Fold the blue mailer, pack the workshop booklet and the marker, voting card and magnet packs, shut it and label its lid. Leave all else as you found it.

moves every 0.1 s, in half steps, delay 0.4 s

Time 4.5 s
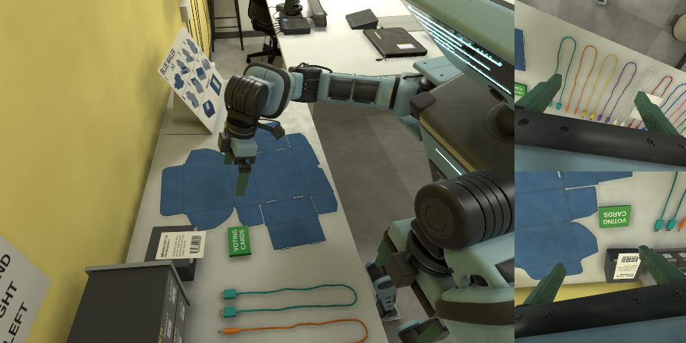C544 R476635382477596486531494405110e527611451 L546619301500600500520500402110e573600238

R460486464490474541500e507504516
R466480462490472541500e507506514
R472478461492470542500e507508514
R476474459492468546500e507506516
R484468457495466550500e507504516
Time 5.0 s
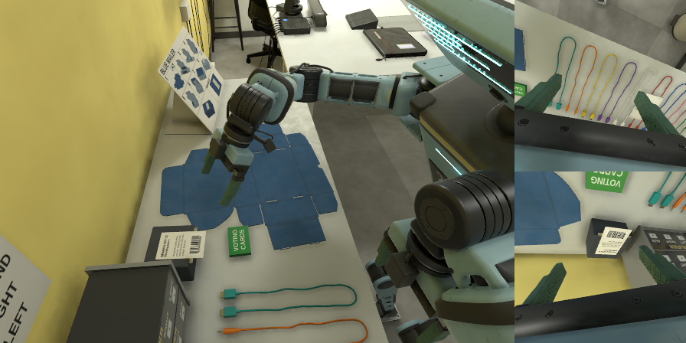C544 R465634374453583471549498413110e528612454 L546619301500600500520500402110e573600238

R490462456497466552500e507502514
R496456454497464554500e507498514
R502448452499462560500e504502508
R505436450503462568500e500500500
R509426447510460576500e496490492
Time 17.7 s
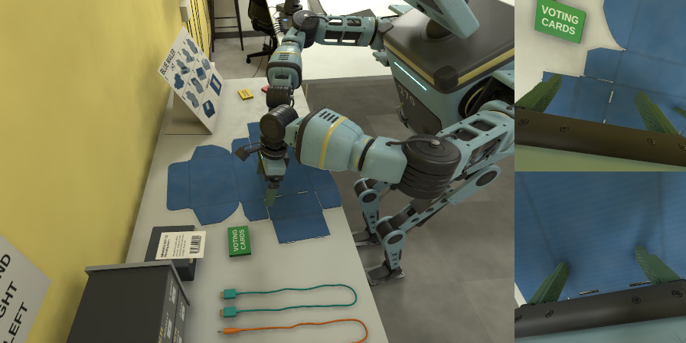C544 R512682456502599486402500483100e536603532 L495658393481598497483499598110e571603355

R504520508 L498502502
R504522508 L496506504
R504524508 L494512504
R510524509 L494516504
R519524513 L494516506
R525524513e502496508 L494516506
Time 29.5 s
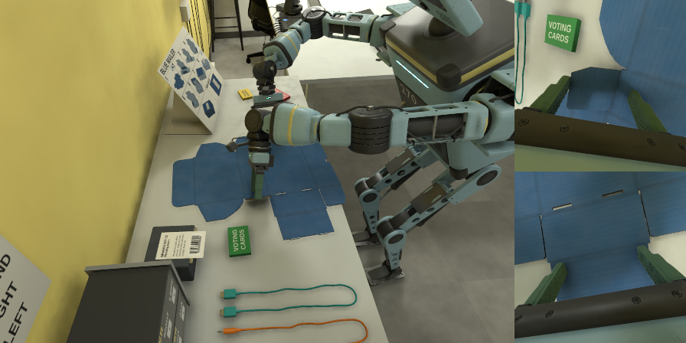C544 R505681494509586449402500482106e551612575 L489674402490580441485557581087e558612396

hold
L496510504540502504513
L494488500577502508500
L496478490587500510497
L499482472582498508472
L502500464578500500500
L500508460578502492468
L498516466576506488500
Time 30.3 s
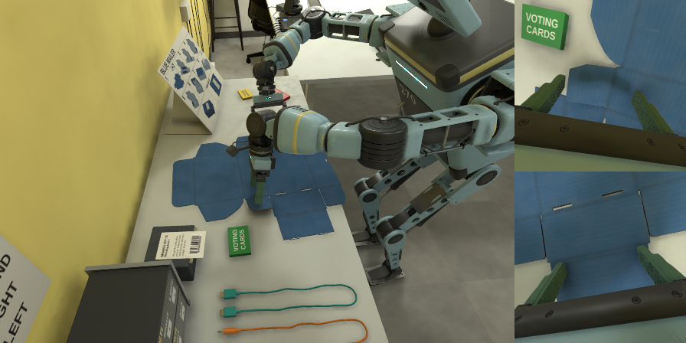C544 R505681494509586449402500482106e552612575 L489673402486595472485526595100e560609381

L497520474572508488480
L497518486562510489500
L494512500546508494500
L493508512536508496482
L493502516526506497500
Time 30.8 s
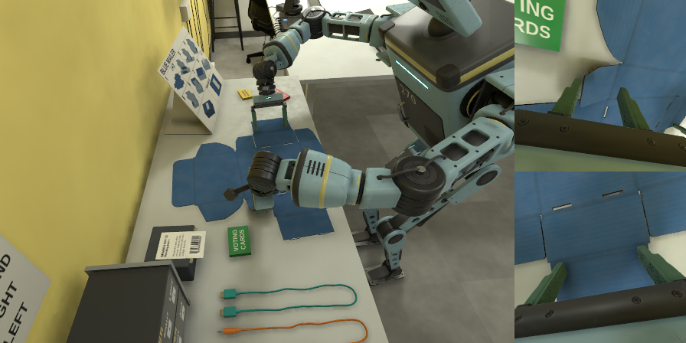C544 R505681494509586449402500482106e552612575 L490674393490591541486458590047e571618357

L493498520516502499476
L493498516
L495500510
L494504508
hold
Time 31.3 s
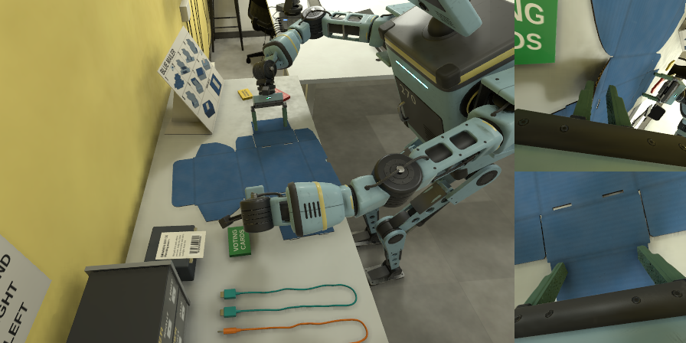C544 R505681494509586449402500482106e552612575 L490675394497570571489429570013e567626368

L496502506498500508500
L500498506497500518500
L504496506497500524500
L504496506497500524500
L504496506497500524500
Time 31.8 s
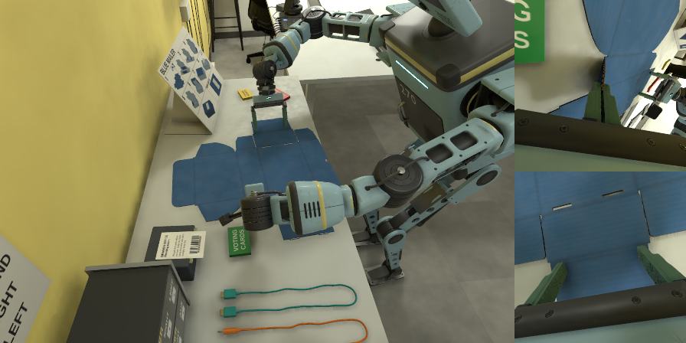C544 R505681494509586449402500482106e552612575 L490674395496570572489428569002e567626367

L508494508496500532500
L514492507494500546500e565508431
L518490507493500554500
L522492509491502561500
L524494509491502565500
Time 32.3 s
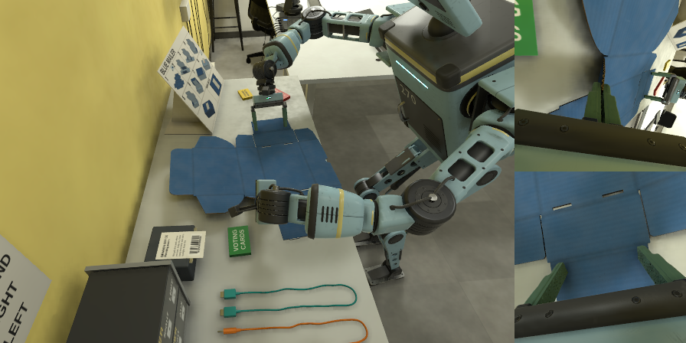C544 R505681494509586449402500482106e552612575 L492672396480570569505431572002e578629351

L526498509491502565500
L526502509491502563500
L526504509489502563500
L524506509489502559500
L518508507491502551500
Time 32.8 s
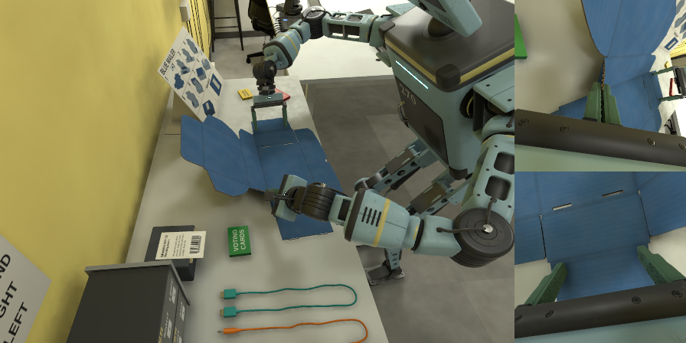C544 R505681494509586449401500483106e552612575 L499669397445555563538449577002e597632335

L512510507492504540500
L508508506494502534500
L498506504499502510500
L484500503503502480500e471460487
L478498501504502464500e453430478
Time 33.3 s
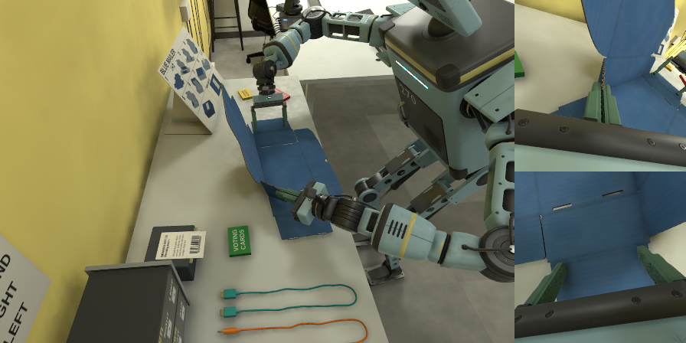C544 R505681494509586449401500483106e552612575 L506670399424525560557482580002e614641330

L476500499504500458500e455446490
L470504500507500444500e448466507
L464504498509502431500e433470519
L460508498508502427500
L466510500509502437516
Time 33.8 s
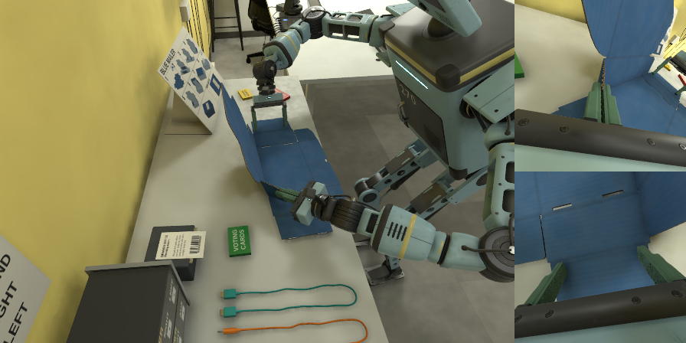C544 R505681494509586449401500483106e552612575 L505669398426529561556477580002e614642330

L480508501504500464500
L492506502501500486500
hold
L500496492
L513478473
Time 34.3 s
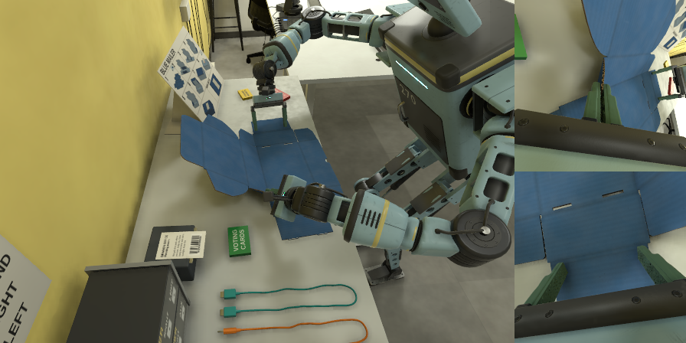C544 R505681494509586449401500483106e552612575 L497669397452559565534444575010e597634335

L516468453496504506500
L483484443489514521500
L447508445484524533482
L428520454482528539500
L422522460482528541500
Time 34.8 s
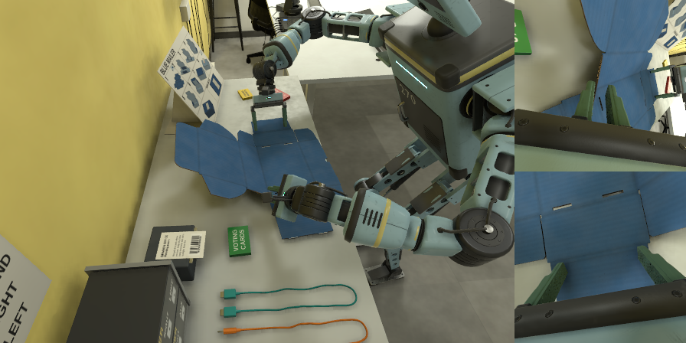C544 R505681494509586449401500483106e552612575 L499666394453560565533443576018e597632335

L419526474482526539500
L421528488482524537500
L438522499485518529500
L454516502489512521500
L462516500491510516500
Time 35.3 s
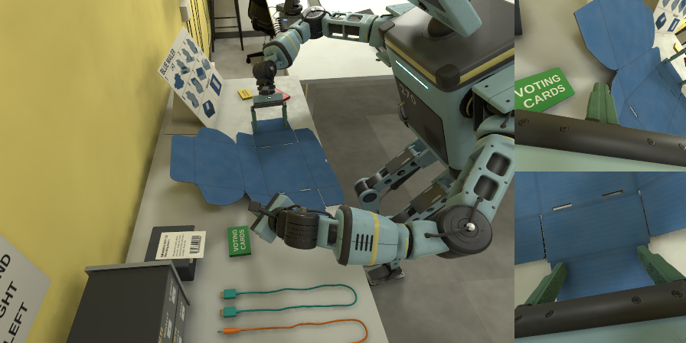C544 R505681494509586449401500483106e552612575 L485667380450554567564470571000e592636340

L460516500493510514500
L462516502493510512500
L476510505494506508500
hold
hold
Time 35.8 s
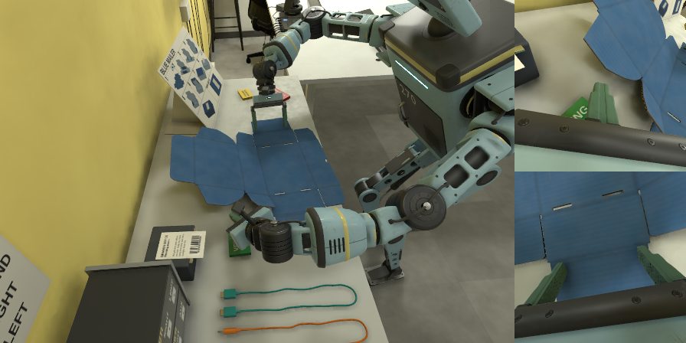C544 R505681494509586449401500483106e552612575 L473671380449550569578494562000e577636356

hold
hold
L494506500500500500500
R502544502 L492514508
R502548502 L489532529
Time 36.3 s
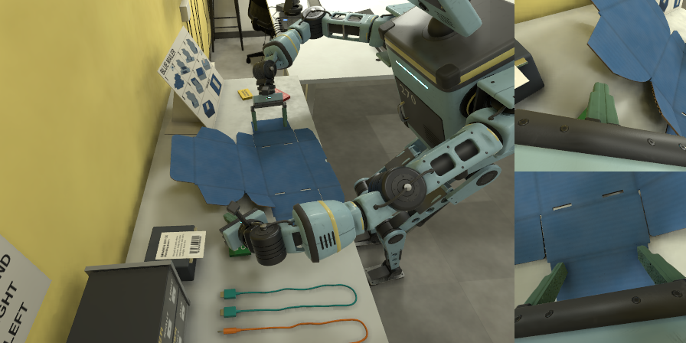C544 R505681494509586449401500483106e552612575 L470672380449550570581500559000e569631366

R502550502 L488542545
L483532555
L481514553
L484504549
L494492536500502500500
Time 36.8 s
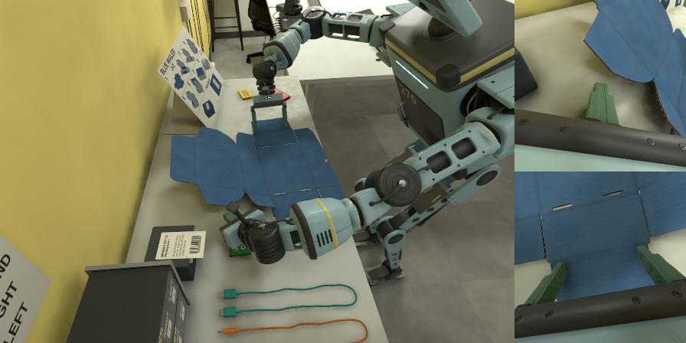C544 R505681494509585449401500483106e552612575 L469676384449550570581500559000e568632369

L501466522502504502500
L509450516506508504500
L519448519510510503500
L525452521512514505500
L531456518514518509500
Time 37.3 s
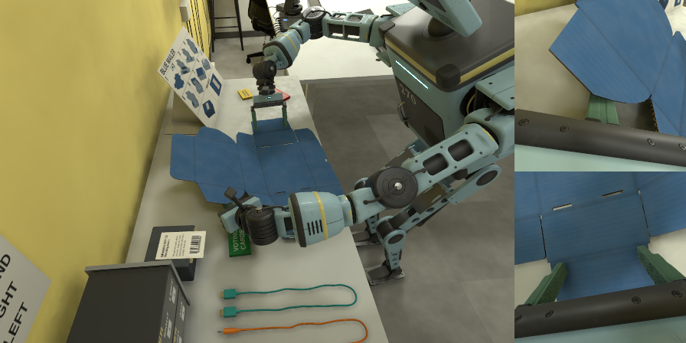C544 R505681494509585449401500483106e552613575 L467676396449549570581501558000e568636371

L537458518516522509500
L543460516514528507500
L547462514512532505500
L551466511508534502500
L557472511504532500500
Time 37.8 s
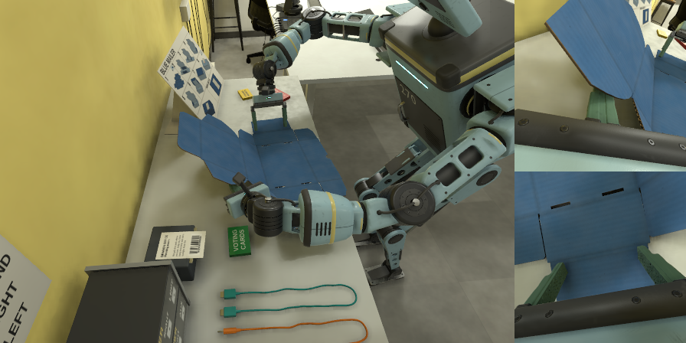C544 R505681494509585449401500483106e552613575 L474663401456538581588500548000e574638361

L561478509500526500500
L562488507500518498500
L565494509
L567502511496502498500
L565510511486502497500
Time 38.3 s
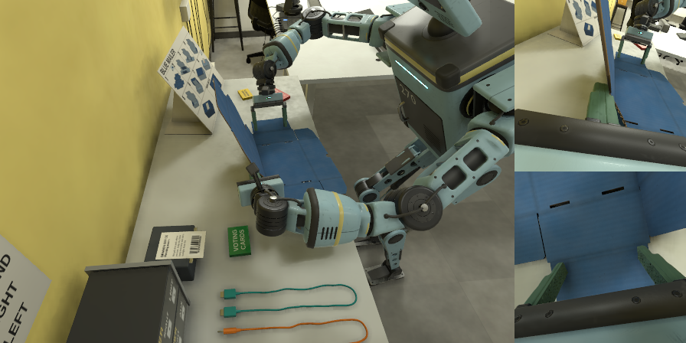C544 R505681494509585449401500483106e552613575 L489653405479531593598501521000e576638358

L559518509478502495500
L555528509476500495500
L549534510478500495500
L540538508478502495500
L537540510480502495500
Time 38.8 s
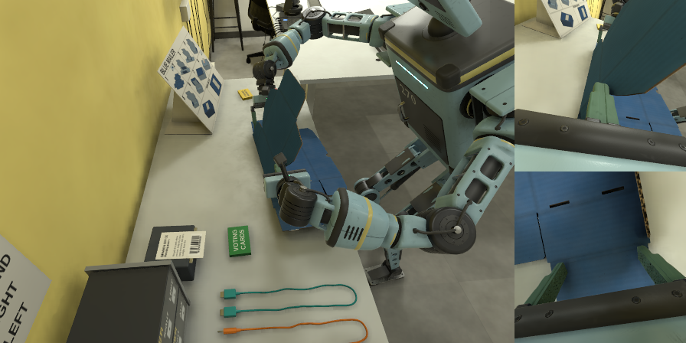C544 R505681494509585449401500483106e552613575 L507652408485538591599500516000e589642345

L535542510482502495500
L529542511486502495500
L520540509490502497500
L514532509494502496500
L506520508
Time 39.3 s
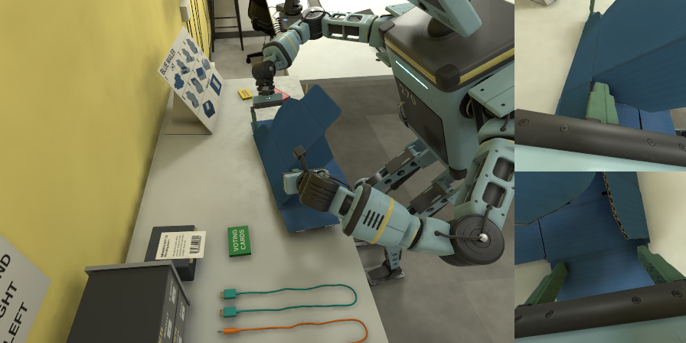C544 R505681494511585449402500479106e551613575 L519660409486556582599501516000e598639337

L494500504502500498500
L478476501508500500500
L460456498516500501500
L446448497524500503500
L432450495530500504500
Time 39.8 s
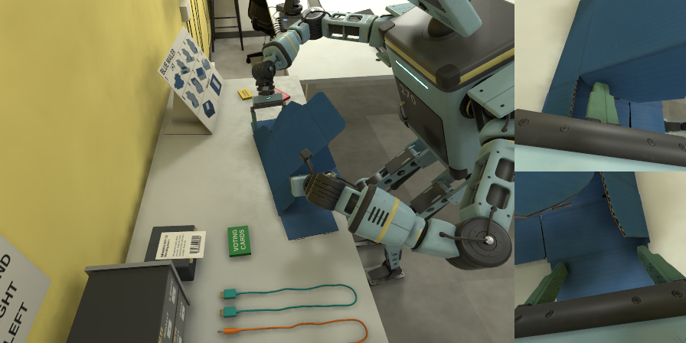C544 R505681494511585449402500479106e551613574 L524667410487561578599500516000e601640336

L422458494534500506500
L414470492530500504500
L407486491522498503500
L407500491514496501500
L412512492506492502500
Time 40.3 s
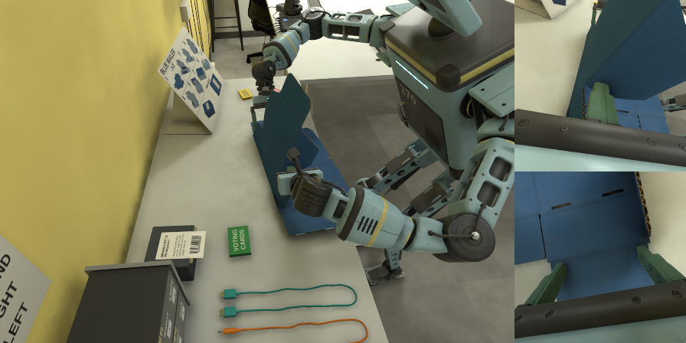C544 R505681494511585449402500479106e551613574 L512654408486545588599500515000e595640340

L418520494502484500500
L424528496500474498500
L445528473492476498500
L478520429476488495500
L515508403462498492500
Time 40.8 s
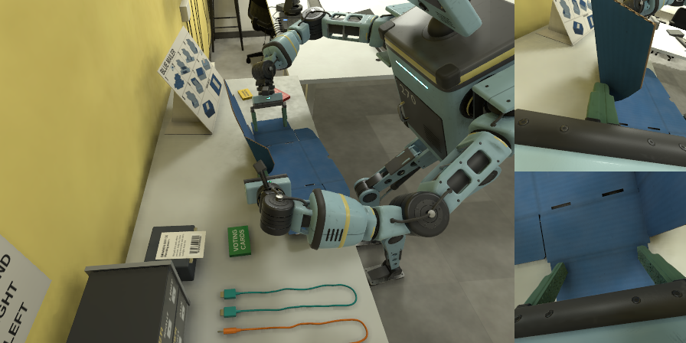C544 R505681494511585449402500479106e551613574 L491652405482531594598500519000e579639355

L552502411457502490500
L575500440459504490540
L587500472463504490540
L592500497465504490540
L599504519463506490540
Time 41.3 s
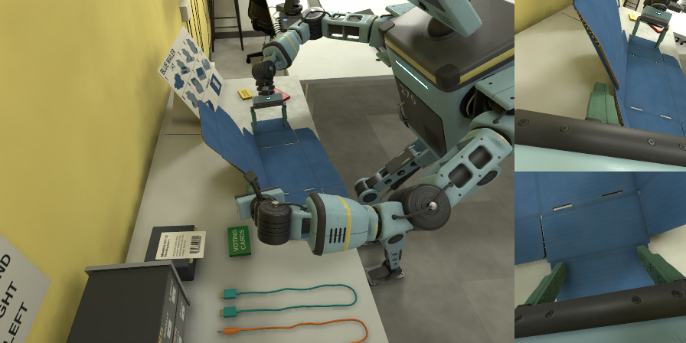C544 R505681494511585449402500479106e551613574 L487655389473549583596502529000e577633354

L602508537461506490540
L605510549459506490540
L603512557459506488540
L599516561459506488532e500476494
L593522563459506488500e482480505
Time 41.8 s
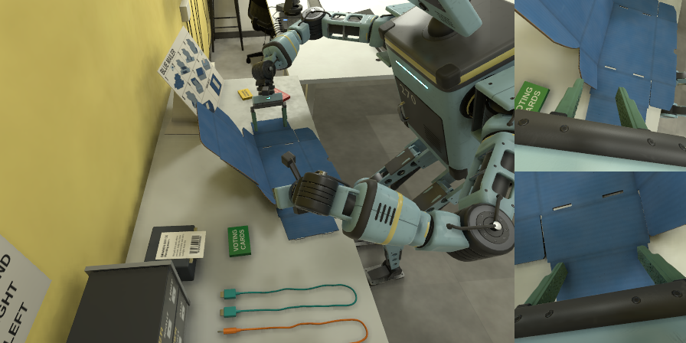C544 R505681494511585449402500480106e551613574 L513655386481576562597503525057e595628335

L568540571459504490500
L538560582459504490500
L513574589459506488500
L496576586463506488500
L493552556476504493500
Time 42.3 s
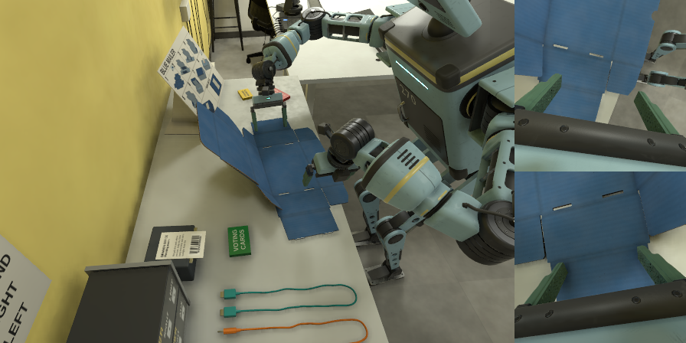C544 R505681494511585449402500480106e551613574 L540659401491595530598503520110e599622331

L493522522
hold
hold
hold
hold
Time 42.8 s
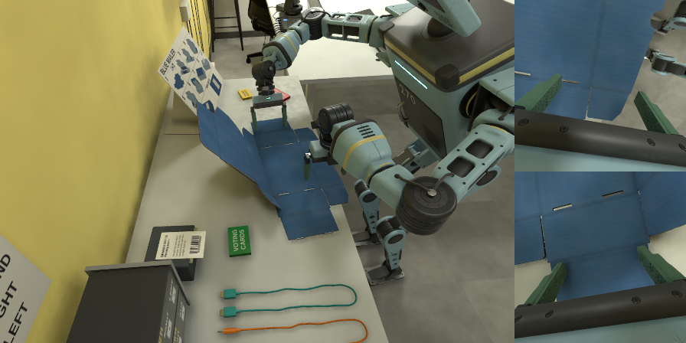C544 R505681494511585449402500480106e551613574 L544675420500600500599500516110e577627351

hold
hold
L494502502
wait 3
L502468468514494505500
L509436433529488511460
L498426414535488512460
L476438417535488512460
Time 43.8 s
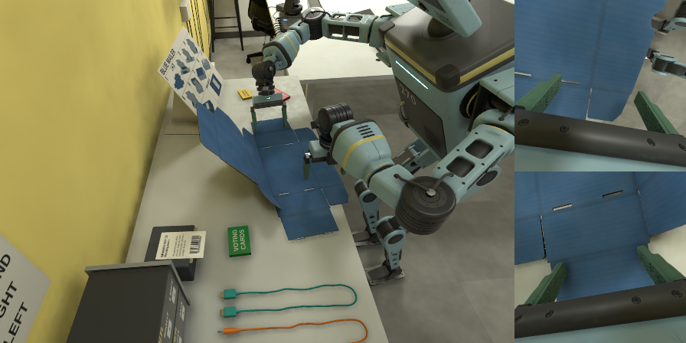C544 R505681494511585449402500480106e551613574 L543675420499600500599501516110e577627351

L440464429535488512460
L411490438535488512460
L397504443537486510460e525512489
L393506447535486512460e510514497
L391508447535486514466e498520506
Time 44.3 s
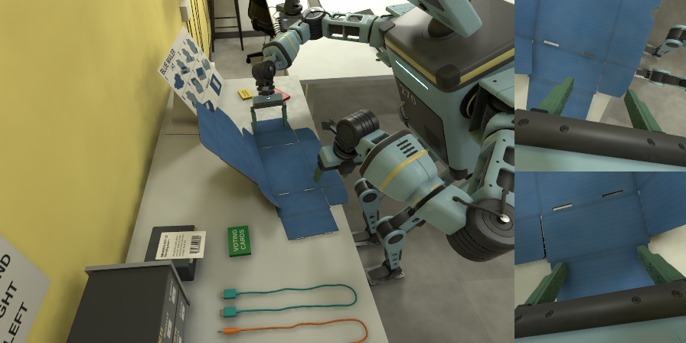C544 R505681494511585449402500480106e551613574 L542659402487596526596506526070e596623333

L391510447535488514500
L389510450535488512500
L388514460535486512500
L387522482537486514500
L384530502537486514500
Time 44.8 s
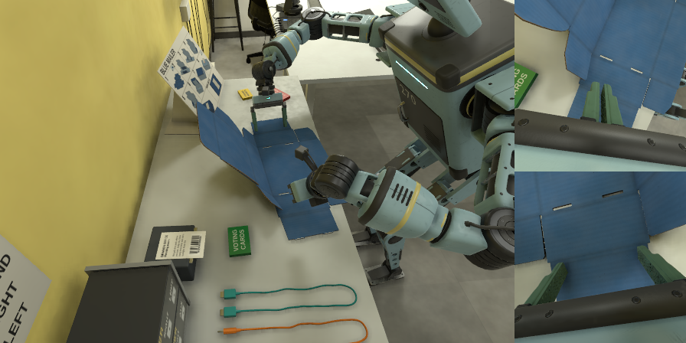C544 R505681494511585449402500480106e551613574 L515659386472580553592506539000e602626330

L393536521533488512500
L402534533531488510500
L426528548522490507500
L455516562
L473506569
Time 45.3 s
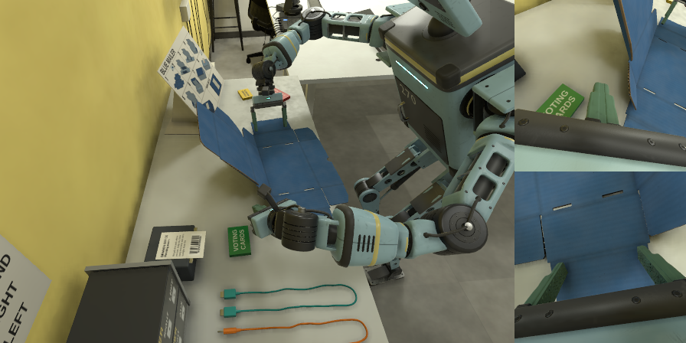C544 R505681494511585449402500480106e551613574 L487663379456554571586503551000e590635342

L480504573
L497490560504504502500
L522468541510514505500
L537456522512522507500
L543456518514528507500
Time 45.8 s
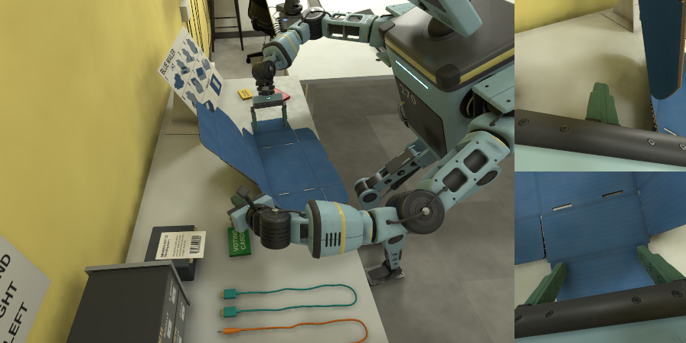C544 R505681494511585449402500480106e551613574 L474667393450543575583500556000e578640357

L547462522512532505500
L551466527506534504500
L554472529502532500500
L557480527500526500500
L561488527500516500500
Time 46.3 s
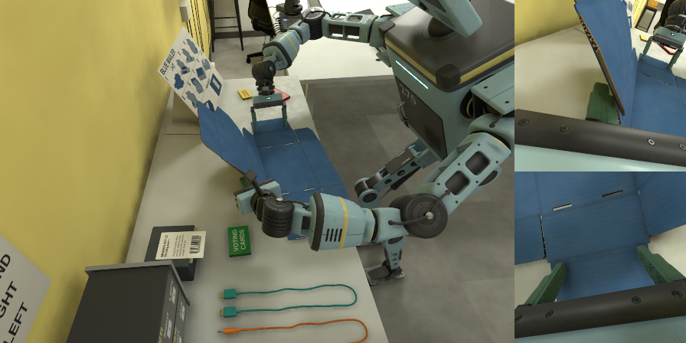C544 R505681494511585449402500480106e551613574 L482658403462533586591500541000e580642356

L563498527
L562508529494502496500
L559516527484502495500
L557526527478502493500
L551532521476500493500
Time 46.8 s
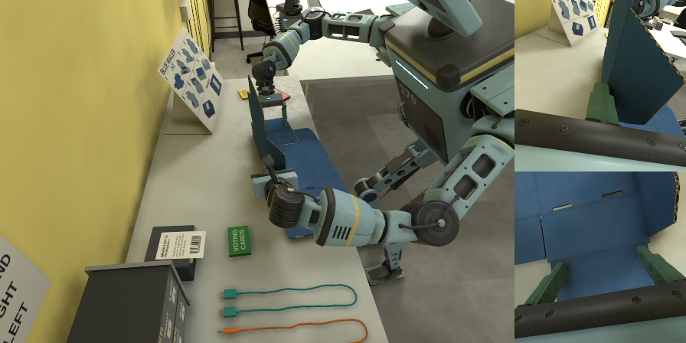C544 R505681494511585449402500480106e551613574 L499651409481531593598501520000e584642351

L543538516476500493500
L537540514478500495500e517484477
L533540512480500495500
L526540507484500495500
L522540507488500497500
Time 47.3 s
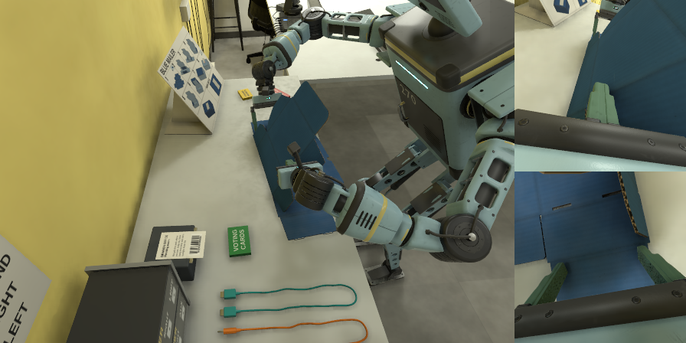C544 R505681494510585449402500480106e551613574 L515655414483546587598500519000e595643341

L520540507490502497500
L514532505494502496500
hold
L494498500502502498500
L478474497508502500500
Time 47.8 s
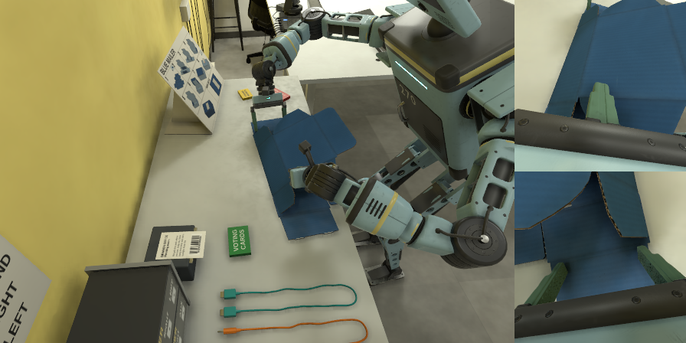C544 R505681494511585449402500480106e551613575 L523665416483560578598501520000e599640337

L460456494516500501500
L441450491524500503500
L429452488530500504500
L421460484534500506500
L417472480528500505500
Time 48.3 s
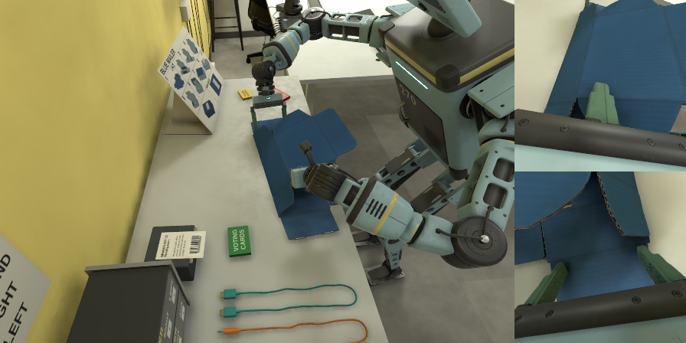C544 R505681494511585449402500480106e551613574 L522662416484558580598501519000e599640337

L413488476520498503500
L413500476512496501500
L419514476504490502500
L425522476500482500500
L433530473500474498500
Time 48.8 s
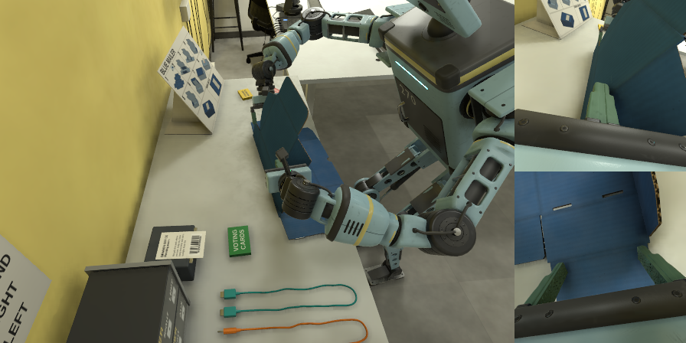C544 R505681494511585449402500480106e551613574 L504651411483534592598500519000e590643345

L455524450490478497500
L490516416474490493500
L525504401466500492500
L558502413463504490500
L579500444463504490500
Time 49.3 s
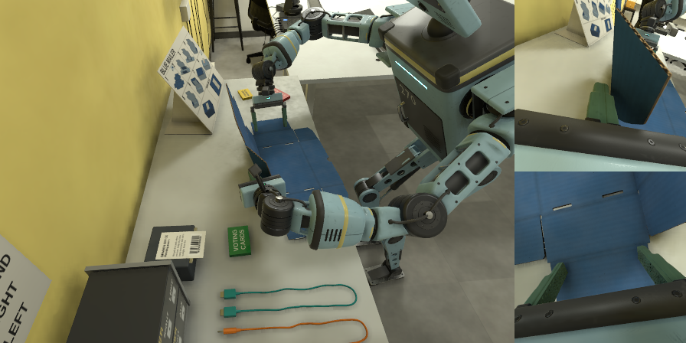C544 R505681494511585449402500480106e551613574 L486655404470531590595500532000e579641356

L593498479465504490500
L600500507465504490540
L603504527465506490540
L604508543463506488540e550468461
L599510553463506488540e531468474
